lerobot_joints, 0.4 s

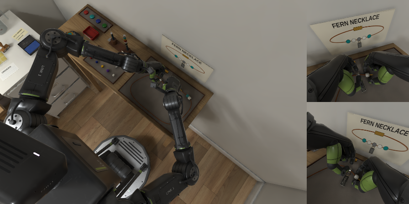R joints 50 21 -55 92 37 -61 57, 564 19 921, 0 44 -90, 99 13 6, 13, tips 16 28 124, 15 67 125, 7 44 68, -10 41 61, -22 40 55. L joints 95 34 -113 95 60 -37 94, 567 52 942, -5 -47 -88, -100 -5 8, 6, tips 18 -32 106, 18 -62 108, 7 -44 74, -10 -40 66, -21 -39 60. Torso joints 443. Base. Camera 244 -186 1795, 23 20 -95, 65 -76 -1
{"right_j1.pos": 50.3, "right_j2.pos": 20.7, "right_j3.pos": -55.4, "right_j4.pos": 92.0, "right_j5.pos": 36.7, "right_j6.pos": -60.9, "right_j7.pos": 56.6, "right_grip.pos": 13, "right_thumb_x.pos": 15.9, "right_thumb_y.pos": 27.8, "right_thumb_z.pos": 124.3, "right_index_x.pos": 15.1, "right_index_y.pos": 66.7, "right_index_z.pos": 125.1, "right_middle_x.pos": 6.6, "right_middle_y.pos": 44.0, "right_middle_z.pos": 68.2, "right_ring_x.pos": -9.6, "right_ring_y.pos": 41.4, "right_ring_z.pos": 61.1, "right_little_x.pos": -21.7, "right_little_y.pos": 40.0, "right_little_z.pos": 55.0, "left_j1.pos": 95.0, "left_j2.pos": 33.7, "left_j3.pos": -112.8, "left_j4.pos": 95.3, "left_j5.pos": 60.0, "left_j6.pos": -36.6, "left_j7.pos": 94.4, "left_grip.pos": 6, "left_thumb_x.pos": 17.6, "left_thumb_y.pos": -32.0, "left_thumb_z.pos": 106.4, "left_index_x.pos": 18.0, "left_index_y.pos": -61.9, "left_index_z.pos": 108.0, "left_middle_x.pos": 6.6, "left_middle_y.pos": -43.8, "left_middle_z.pos": 74.4, "left_ring_x.pos": -10.1, "left_ring_y.pos": -40.3, "left_ring_z.pos": 65.7, "left_little_x.pos": -21.5, "left_little_y.pos": -39.3, "left_little_z.pos": 59.6, "t1.pos": 443.4, "forward.pos": 0.0, "left.pos": 0.0, "turn_left.pos": 0.0}

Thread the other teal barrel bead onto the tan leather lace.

{"right_j1.pos": 50.9, "right_j2.pos": 21.4, "right_j3.pos": -54.4, "right_j4.pos": 95.3, "right_j5.pos": 35.9, "right_j6.pos": -64.5, "right_j7.pos": 59.3, "right_grip.pos": 16, "right_thumb_x.pos": 15.3, "right_thumb_y.pos": 26.1, "right_thumb_z.pos": 124.2, "right_index_x.pos": 15.0, "right_index_y.pos": 67.1, "right_index_z.pos": 125.2, "right_middle_x.pos": 6.7, "right_middle_y.pos": 44.0, "right_middle_z.pos": 71.3, "right_ring_x.pos": -9.6, "right_ring_y.pos": 40.2, "right_ring_z.pos": 64.9, "right_little_x.pos": -20.6, "right_little_y.pos": 38.7, "right_little_z.pos": 57.7, "left_j1.pos": 95.0, "left_j2.pos": 33.7, "left_j3.pos": -112.8, "left_j4.pos": 95.3, "left_j5.pos": 60.0, "left_j6.pos": -36.6, "left_j7.pos": 94.4, "left_grip.pos": 6, "left_thumb_x.pos": 17.5, "left_thumb_y.pos": -32.2, "left_thumb_z.pos": 106.7, "left_index_x.pos": 18.3, "left_index_y.pos": -62.5, "left_index_z.pos": 108.1, "left_middle_x.pos": 6.6, "left_middle_y.pos": -43.9, "left_middle_z.pos": 73.8, "left_ring_x.pos": -10.2, "left_ring_y.pos": -40.5, "left_ring_z.pos": 65.2, "left_little_x.pos": -21.2, "left_little_y.pos": -39.4, "left_little_z.pos": 59.6, "t1.pos": 443.4, "forward.pos": 0.0, "left.pos": 0.0, "turn_left.pos": 0.0}
